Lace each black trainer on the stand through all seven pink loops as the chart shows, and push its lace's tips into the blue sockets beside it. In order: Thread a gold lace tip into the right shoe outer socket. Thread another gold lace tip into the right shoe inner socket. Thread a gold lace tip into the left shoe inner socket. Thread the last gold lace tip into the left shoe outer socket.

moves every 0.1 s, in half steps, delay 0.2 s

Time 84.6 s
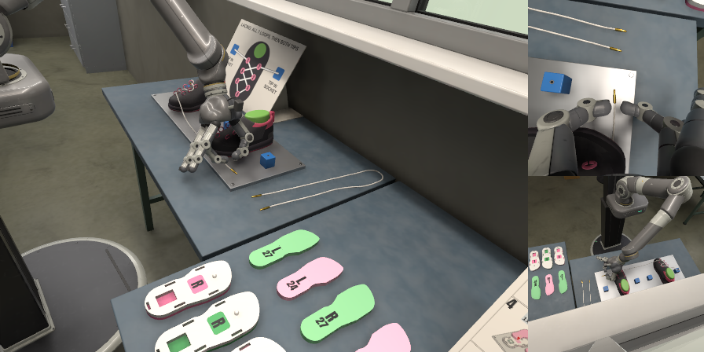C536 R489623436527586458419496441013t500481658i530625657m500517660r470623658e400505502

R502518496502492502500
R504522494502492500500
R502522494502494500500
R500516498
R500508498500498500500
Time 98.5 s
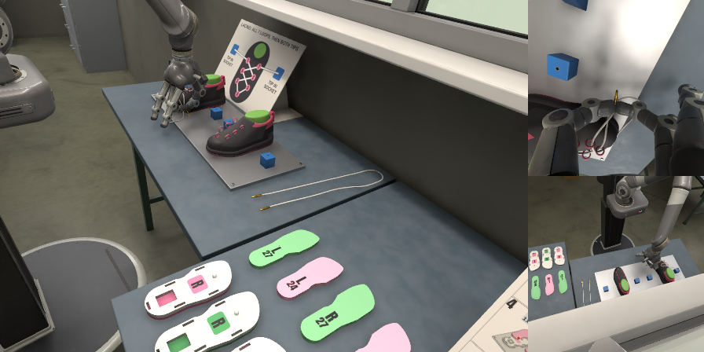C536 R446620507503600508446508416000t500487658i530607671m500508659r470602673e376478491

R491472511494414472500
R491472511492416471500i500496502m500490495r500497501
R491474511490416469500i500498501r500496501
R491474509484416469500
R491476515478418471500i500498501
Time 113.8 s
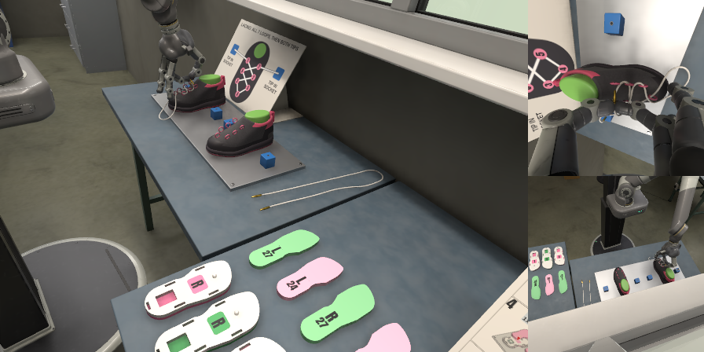C536 R445605534524595522423532446000t500486658i530594676m500507661r470606672e352481498

R509502487513504515500
R513506483511504511500
R515506483504502506500
R511506487
R509506491
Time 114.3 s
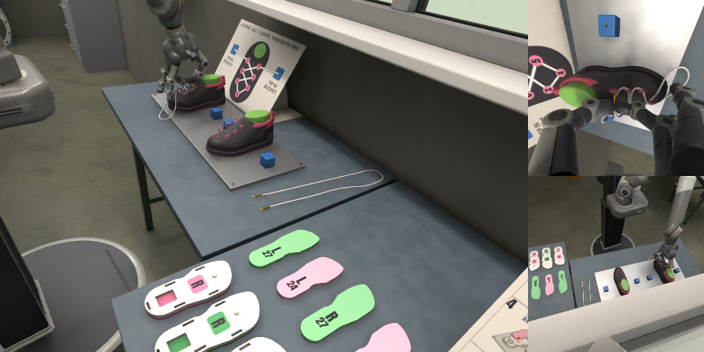C536 R447606531517594528419529450000t500486658i530597675m500507661r470607671e361479496

R506502494r500503498
R502500498
hold
hold
Rt500502499m500496498r500501500
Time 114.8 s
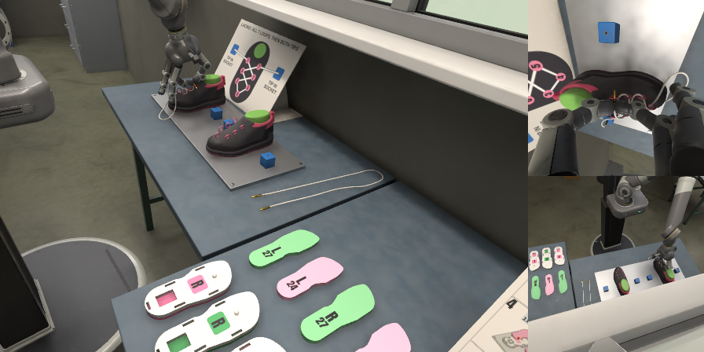C536 R449607530516594528419529450000t500486658i530597675m500507661r470609670e362479496

R500498498t500500501m500499500r500499500
Rt500498500m500502500
R502496498502500502500t500497500m500503500r500500501
R504494494509498507500t500495500m500505500
R505494490515494513500t500492500i500508496m500509499r500504498
R509496485526490520500t500496499i500516490r500509493e573494477
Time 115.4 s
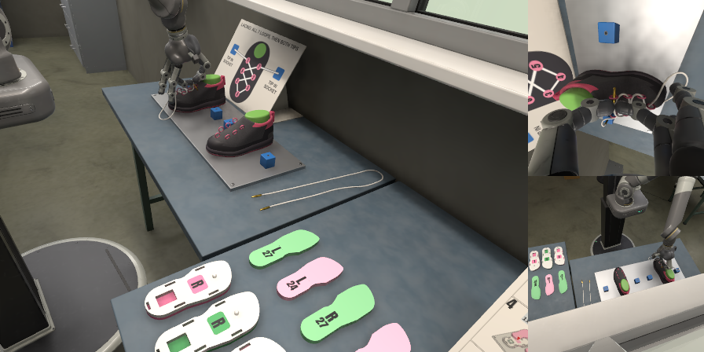C536 R449606530515594530418529450002t500484659i530597675m500509661r470609670e364478494

R511500483536488528500t500499499i500518489m500505499r500511491e589516490
R515506485540486531500i500516489r500512491e602538501
R515512487542486531500i500512491r500508493e613556504
R513522489544488531500i500508493r500505495e621572505
R512530493544490529500i500506495r500503497e616582502
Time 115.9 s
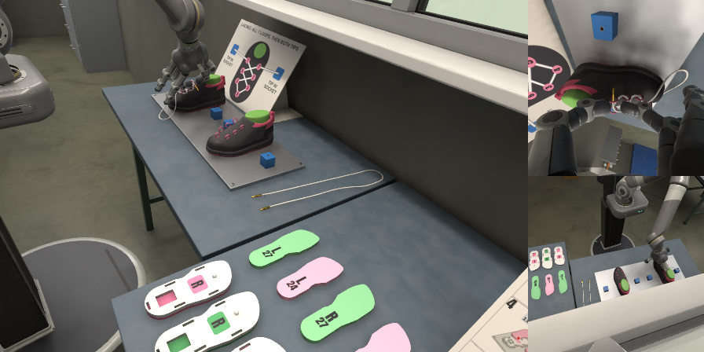C536 R451607527490582556417525449013t500480658i530617663m500517660r470620661e388484492

R508526499532494522500e588564494
R502518504519498513500e552538492
R496508506
R496506506502500502500r500501500
hold
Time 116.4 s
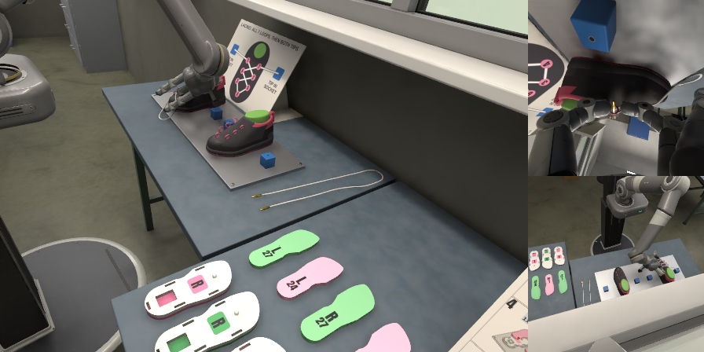C536 R452612527473560575416522451013t500480658i530625657m500517660r470624657e407497492

hold
hold
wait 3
R498500502
hold
hold
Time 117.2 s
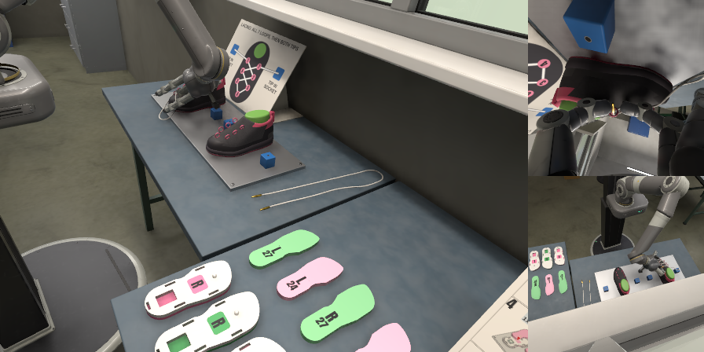C536 R452612527472560575416522451013t500480658i530625657m500517660r470625657e407498492

R500500502t500504500m500496500
R502502504t500505500
Rm500495500
R502500502t500504500m500495500
Rt500504500
R502502500t500504500m500496500
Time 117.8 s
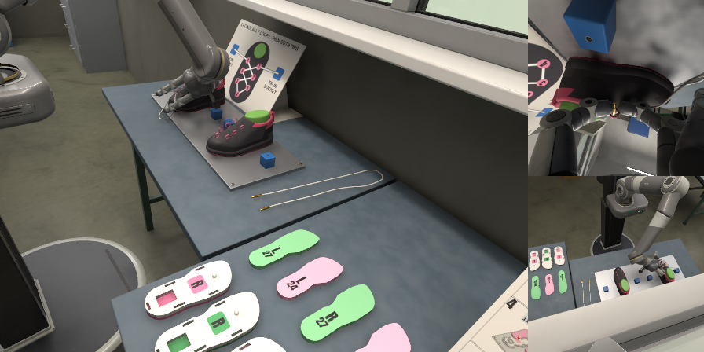C536 R452613528472560575416522451005t500485658i530625657m500512659r470625657e407498493

R502504496500500502500t500501500m500496500
R503506490496500504500t500501499i500498501m500496499r500499501
R509514483487498511500t500503498i500494505m500495497r500496503
R513522483479498520500i500493506m500495497r500495504
R513530487476498524500r500495504
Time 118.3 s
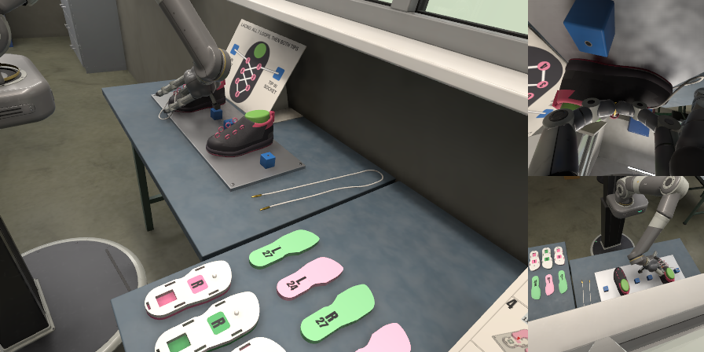C536 R453614526471561573415518451000t500487658i530623658m500509660r470624657e408500493

R510534493473498522500i500493505m500495497r500492506
R506528498479500518500t500504498i500493505m500494497r500492506
R502520500485500511500i500492505r500492506
Rt500505497i500493505m500493496r500492505
R500502500498500500500i500492505m500492495r500492505
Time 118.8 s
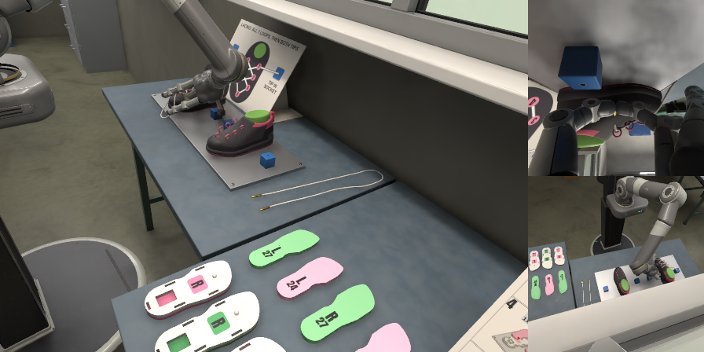C536 R455622524457568559415491449000t500488658i530613666m500508660r470614665e412510496

Ri500492505m500493496r500492505
Rt500503499i500492505m500494497r500492505
Ri500492504r500492504
Rt500502499i500498501m500497498r500498501
R500500500t500500499i500504498m500499500r500504498
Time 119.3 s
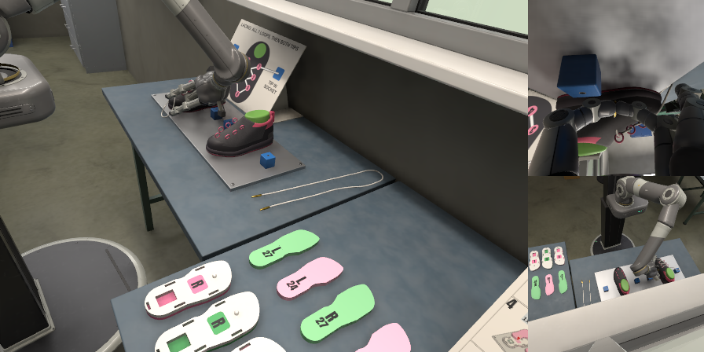C536 R455622523456569558415489449000t500488657i530602673m500508660r470602673e412510496

R502500500t500499500i500506497m500501500r500506497
R502500498t500497500m500503500
R500498500500496500500t500496500i500503498m500505500r500503498
R498494506500490500500t500494500i500511493m500508500r500511493
R497492510498488500500i500515490r500515490
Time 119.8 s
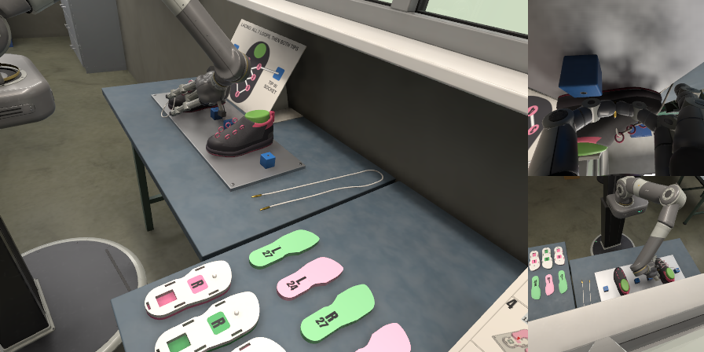C536 R456622523456569557415489448000t500486658i530604672m500510660r470605671e412510496

R497496508498490500500i500515489r500514489
R496498506i500510492r500509492
Ri500506495r500505496
Rr500503497
Ri500502498
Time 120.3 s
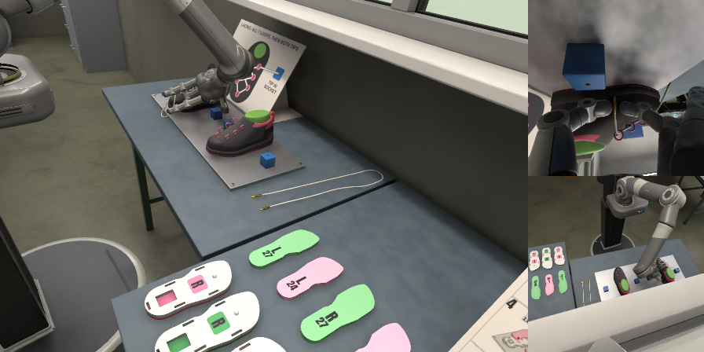C536 R455621525452570553419488442011t500481657i530622660m500516659r470618663e412510496

Rm500502501r500505496
Rr500507494
R500500500504506504500i500503497m500502502
R502500496509516507500
R502500498509518509500m500502502
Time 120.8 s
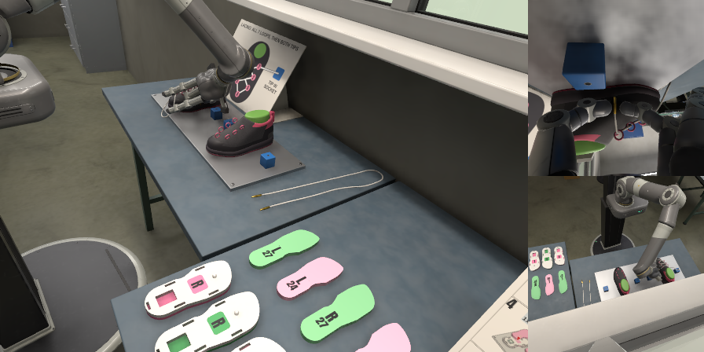C536 R455621525452569554419488442012t500481657i530622659m500516659r470622660e413510496

R498502502505512508500m500501501
R496502504502506504500
R498502504m500500501
Rm500500501
hold
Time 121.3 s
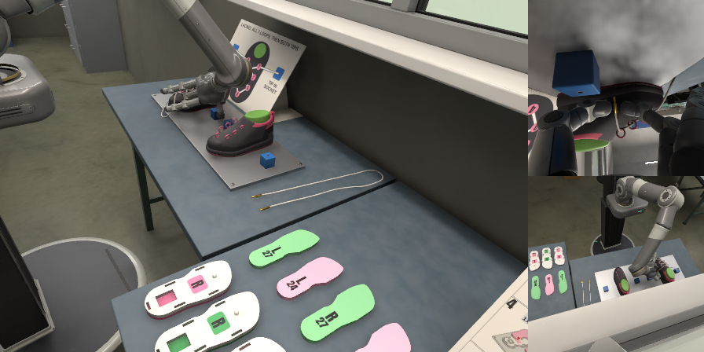C536 R455621525454563562414486451013t500481657i530623659m500517660r470625657e415511494

hold
Ri500502498
R496502504t500505500m500495500
R496504506
hold
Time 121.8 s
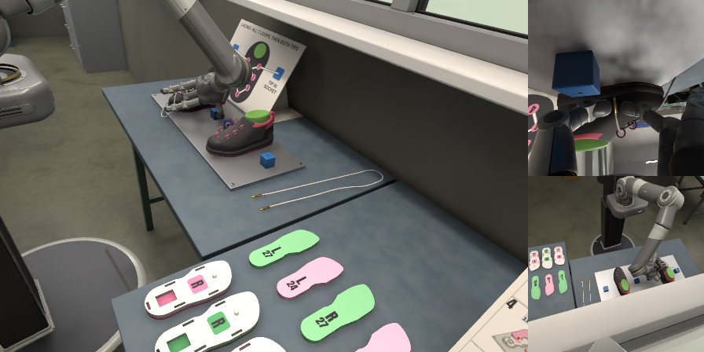C536 R455621525454563562414486451013t500481657i530622659m500517660r470625657e415511494

Rt500504500m500501500
R498504506m500501501
Rt500503501
R502506500498500498500t500503500m500501501
R504508498494502496500t500504500
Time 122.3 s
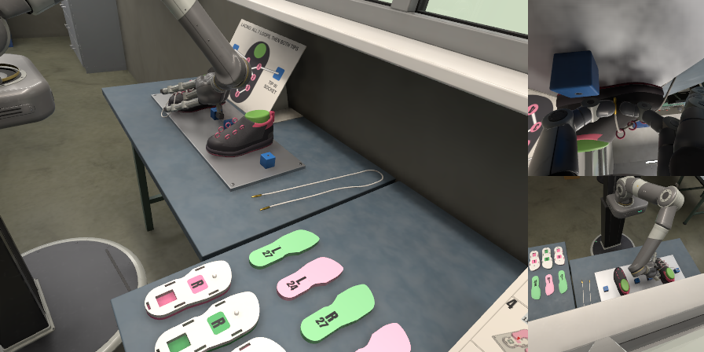C536 R455621525454563563414486451006t500487658i530622660m500516659r470625657e415511494

R502510496484500497500t500500499m500498500r500499500
R500510494480498497500t500502498i500499500m500494498r500496503
R502508496486500497500t500504496i500496504m500489495r500493506
Rt500501501i500504496m500498501r500504496
R500500498t500498501m500502502
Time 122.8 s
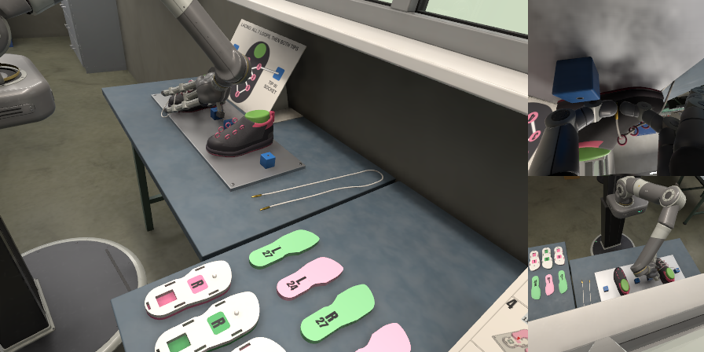C536 R455624524455571555414483453000t500490657i530619662m500513658r470619662e411512498

Rt500500499i500504496m500498500r500507494
Rt500504498i500495504m500493497r500503497
Rt500503498i500494505m500494497r500503498
R502500498t500497500i500499501m500500499r500504497
Rt500492501i500505496m500504501
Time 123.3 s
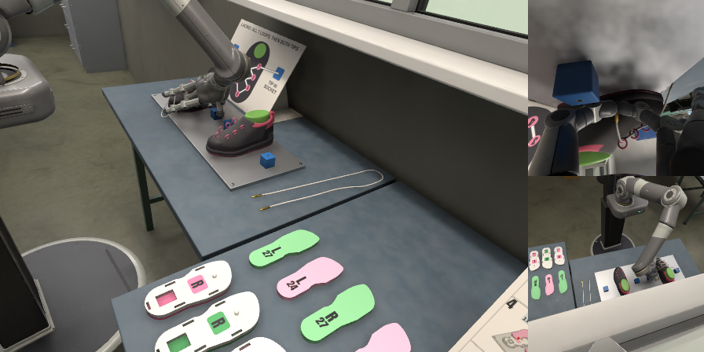C536 R455624524456572554413483453000t500490657i530620660m500511659r470619662e411512498

R502500498t500491501i500506495m500506501r500504496
R502496500498494500500
R500490502498486498500m500503501
R498488504498482498500i500501499r500505496
R496490506500482500500
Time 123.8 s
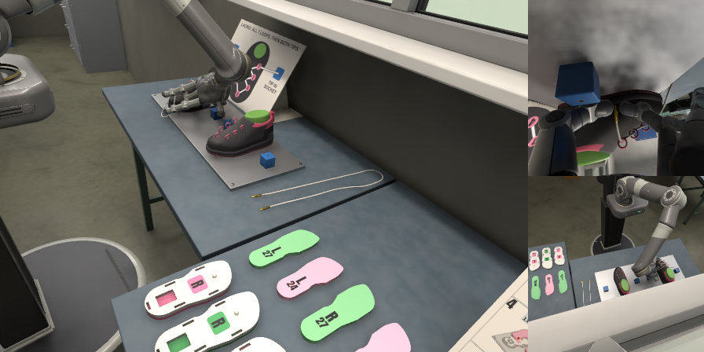C536 R456624523454572552415482450011t500482658i530624657m500516660r470621660e411512498

R497494508500486502500r500503497
R496498506500492502500
R496500504502496502500
hold
hold
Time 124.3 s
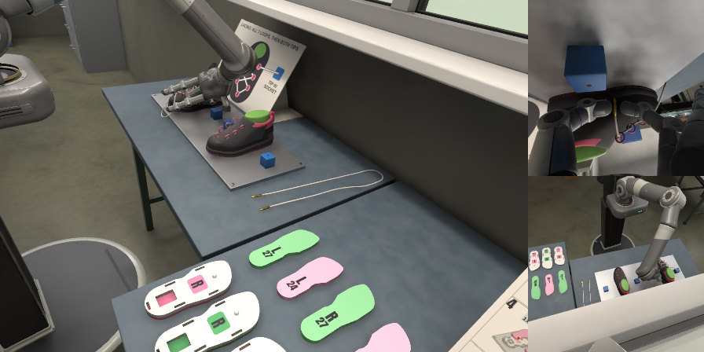C536 R455622525448572546422482440012t500481657i530625657m500517660r470625657e413512497

hold
R502498498508508497500
R504496496516516495500
R502496496520518495500
R500498498520518497500e501490492
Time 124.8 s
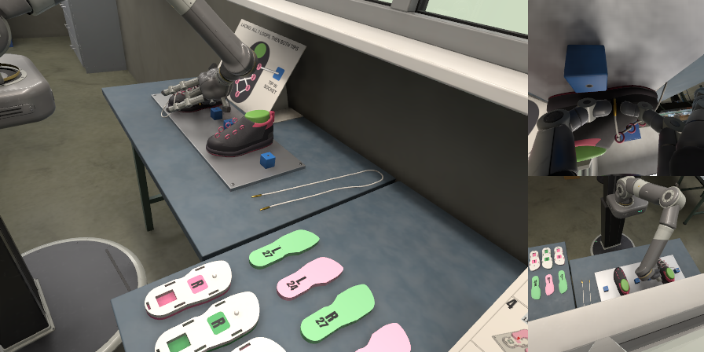C536 R455622525450570551420486442012t500481658i530625657m500517660r470625657e413510496

R498500502514512497500
R496500504508506499500
hold
hold
hold
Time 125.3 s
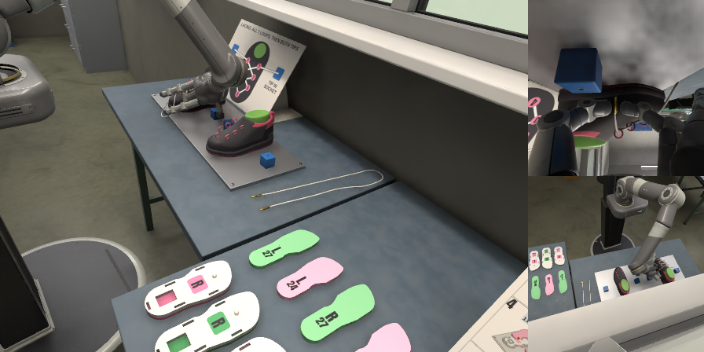C536 R455621525459564565413495451012t500481658i530625657m500516659r470625657e414509494

R496502504t500505501m500501501
hold
R496502504t500505500m500501501
Rt500505500
hold
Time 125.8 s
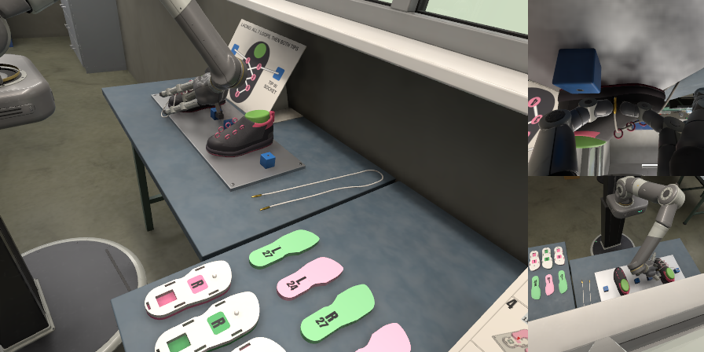C536 R455621525459563565413495451008t500485658i530625657m500516659r470625657e414509494

R498504502t500504500
R500506500494500498500t500499499
R502508496488498499500t500501499i500498502m500497500r500498502
R502510496480492505500t500503497i500493506m500493497r500493506
R502512496475486510500t500506496i500493506m500489495r500493506
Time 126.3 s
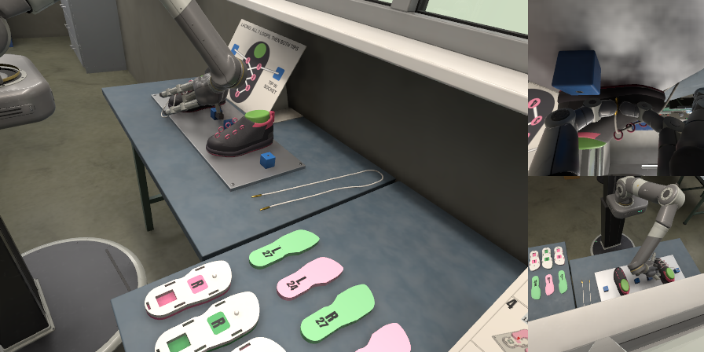C536 R455622525459566563413494450004t500488658i530625657m500516659r470625657e412509496

R500508498482490505500t500506497i500492506r500492506
Ri500492506m500493497r500492506
R498500498498500500500i500492506r500492506
Rt500506497i500492505m500493497r500492505
Ri500492505m500492497r500492505
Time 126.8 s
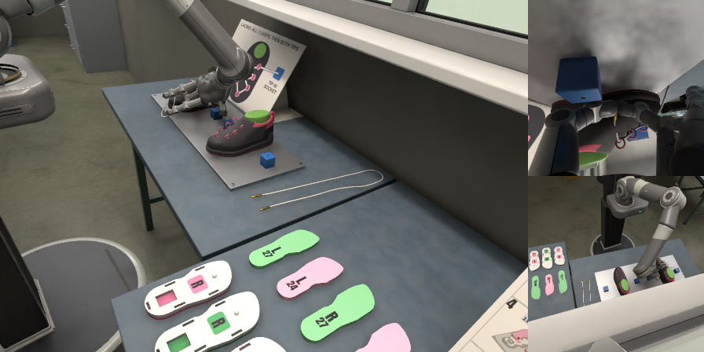C536 R455624524452571551417483446000t500490657i530614665m500511657r470614665e412512498

Ri500492505r500492505
Rt500503498i500499501m500496498r500499501
R502500498t500500499i500504497m500500499r500504497
Rt500498500m500502500
R502500498t500497500m500503500
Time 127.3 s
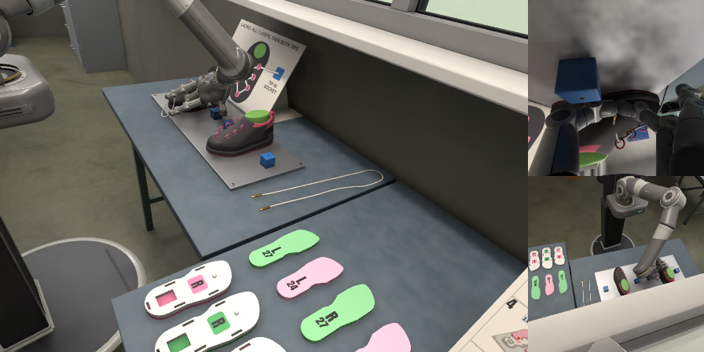C536 R455624523452572551417482446000t500490657i530605671m500511658r470605671e412513498

R502496500500498500500t500491501i500509494m500505501r500509494
R504492502500492500500i500510493m500503501r500510493
R502490506500490500500i500510493m500503501r500510493
R499492508500492500500i500508493m500501501r500508494
R497494508500494500500i500506495m500501501r500506495
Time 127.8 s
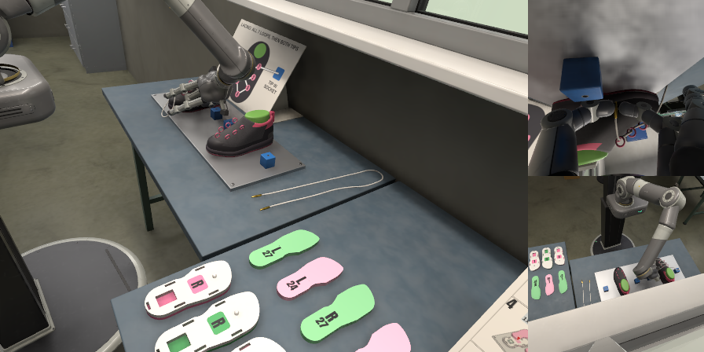C536 R456623523450572549420482443009t500483658i530617663m500515659r470617663e413513497

R496496506500496500500
R498498504r500502498
Ri500501499
hold
hold
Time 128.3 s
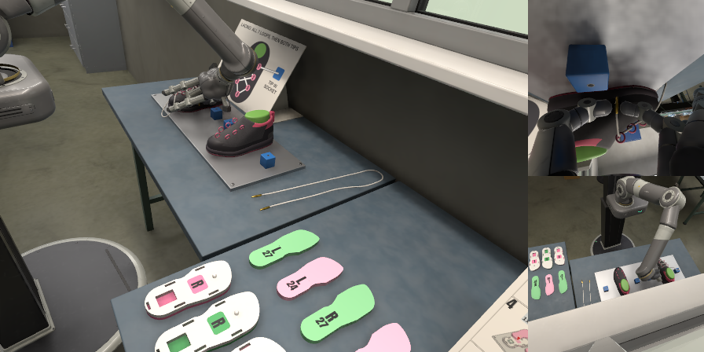C536 R455622525448572547422482440012t500481658i530624657m500517660r470624657e412512497

R500500496499510510500m500501501
R500500494495522520500
R500500494496524524500
R498502498500522524500
R496502502501514518500
R496502504503506510500
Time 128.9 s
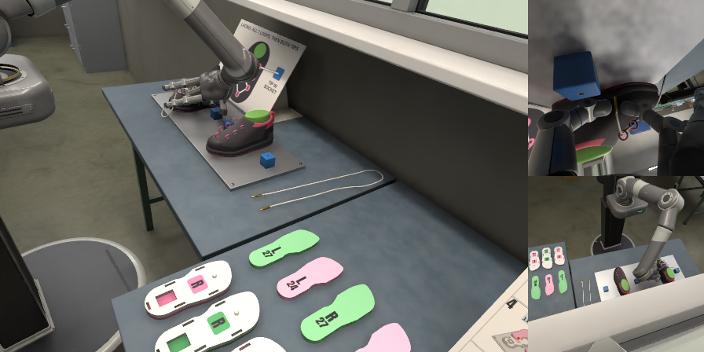C536 R455622524445565553418469453013t500481658i530624657m500517660r470624657e416515495

hold
hold
R496502504t500504500m500496501
R496504504t500505500
R496504506t500505500m500496501
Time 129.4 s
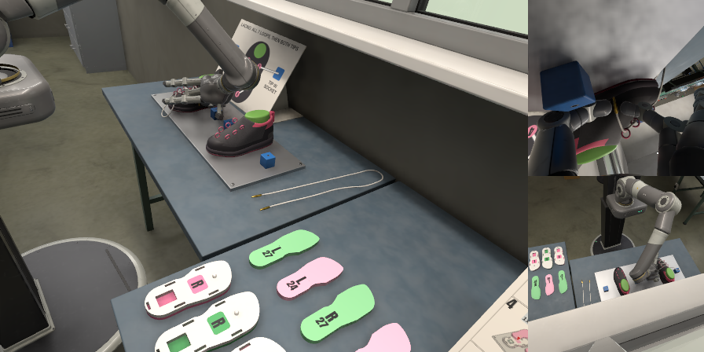C536 R454622524444561556418464456012t500481658i530624657m500517659r470624657e418516494

Rt500504500m500496501
Rt500504500m500496501
R496502504t500504500
R500504500500500496500t500504500m500497502
R504506498497500488500t500500499m500500501
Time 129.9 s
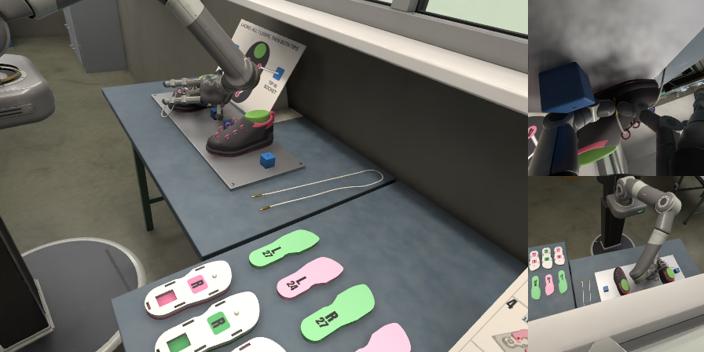C536 R454622524444561556418464456000t500487658i530624657m500510659r470624657e418517494

R506508496498496474500t500502497i500497503m500496497r500496503
R506508496501492464500t500505496i500494505m500491494r500493506
R506504496500494474500i500493506r500492506
Rt500506496i500492506m500491495r500492506
Ri500492506m500492496r500492506
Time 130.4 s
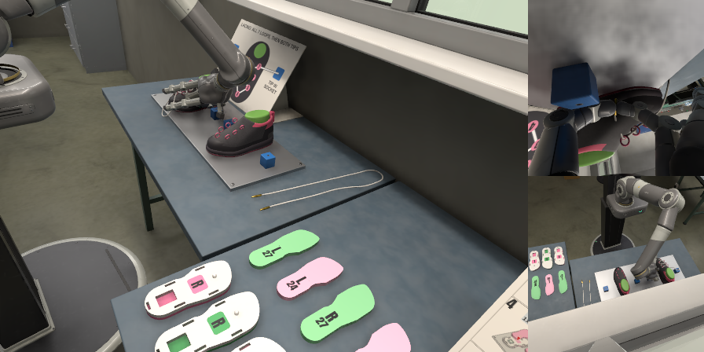C536 R456624524455570555414481453000t500488658i530621660m500510659r470620661e411512498

Rt500503498i500492506m500496498r500492505
Rt500502499i500495503m500498499r500495503
Rt500501500i500501499m500499500r500501499
Rt500499500i500505496m500501500r500506496
R502500498t500498500m500502500
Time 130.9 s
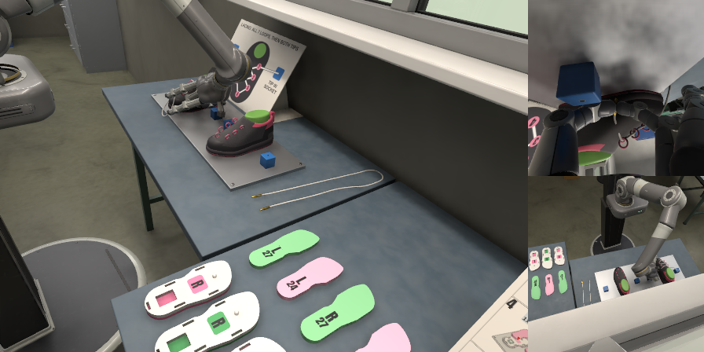C536 R456624523456572554414482453000t500488658i530610668m500510659r470609668e411512498

R502498498500498500500t500493500i500507495m500507500r500508495
R500494500500492498500i500507495r500508494
R498490504498484498500i500507495m500505501r500507494
R495490508498480500500i500505496r500505496
R495492508500482502500i500503497r500504497
